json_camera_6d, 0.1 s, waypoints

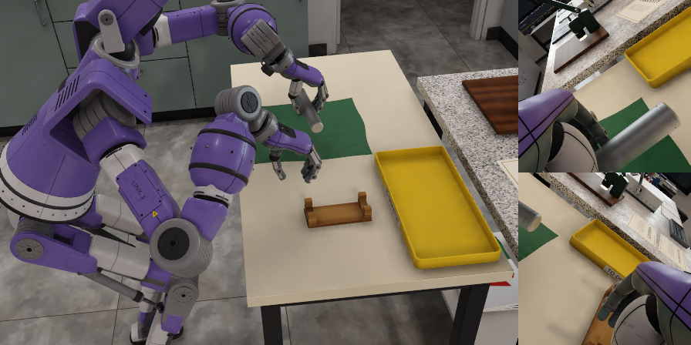R 74 0 1237, 7 78 62, 99 -14 6, 33, tips 15 23 124, 21 70 125, 4 71 125, -12 72 122. L 122 -156 1430, 7 78 62, -99 14 -6, 23, tips 15 -27 124, 20 -65 125, 4 -65 125, -12 -65 122. Base. Camera 1692, -7 -78 -62
{"right": {"position": [0.074, 0.000, 1.237], "rotation": [-0.136, -0.606, 0.784, 0.988, -0.138, 0.064], "gripper": 0.033, "thumb": [0.015, 0.023, 0.124], "index": [0.021, 0.070, 0.125], "middle": [0.004, 0.071, 0.125], "ring": [-0.012, 0.072, 0.122]}, "left": {"position": [0.122, -0.156, 1.430], "rotation": [0.134, 0.606, -0.784, -0.989, 0.136, -0.064], "gripper": 0.023, "thumb": [0.015, -0.027, 0.124], "index": [0.020, -0.065, 0.125], "middle": [0.004, -0.065, 0.125], "ring": [-0.012, -0.065, 0.122]}, "base": [0.000, 0.000, 0.000]}

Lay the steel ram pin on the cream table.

{"right": {"position": [0.074, 0.001, 1.236], "rotation": [-0.135, -0.606, 0.784, 0.988, -0.138, 0.064], "gripper": 0.033, "thumb": [0.015, 0.023, 0.125], "index": [0.021, 0.071, 0.125], "middle": [0.004, 0.072, 0.125], "ring": [-0.012, 0.072, 0.122]}, "left": {"position": [0.121, -0.158, 1.427], "rotation": [0.128, 0.605, -0.786, -0.989, 0.134, -0.058], "gripper": 0.008, "thumb": [0.015, -0.053, 0.115], "index": [0.020, -0.050, 0.120], "middle": [0.004, -0.056, 0.122], "ring": [-0.012, -0.062, 0.120]}, "base": [-0.009, 0.032, -0.028]}
